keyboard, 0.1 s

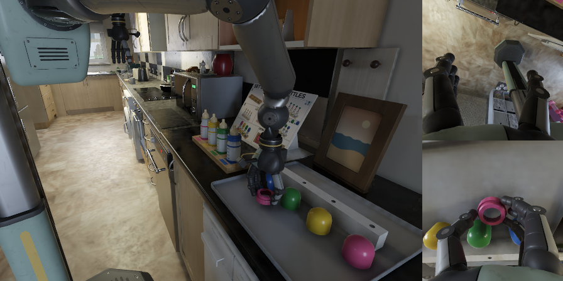R 156 380 539, 0 100 -1, -41 1 91, 56, tips 0 -38 145, 23 24 147, 0 36 146, -23 25 147. L -410 31 1102, 0 100 1, 63 1 -77, 126, tips 0 76 145, 23 -74 147, 0 -74 147, -23 -74 147. Base. Camera 1331, 0 37 93, 100 0 0

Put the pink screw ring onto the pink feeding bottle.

R> a3 r20 w7 q1 x10 thumb 0 8 -1 index 0 -1 -1 middle 0 -5 -1 ring 0 -5 -1
